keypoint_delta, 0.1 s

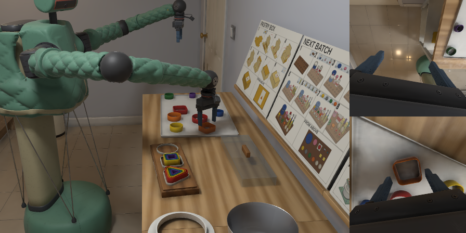R 157 652 1544, 0 100 0, -79 0 -61, 80. L 30 390 2332, 0 100 0, -14 0 -99, 110. Base. Camera 704, 0 38 93, 100 0 0

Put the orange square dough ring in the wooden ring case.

R500501499 L500500500 B500500500
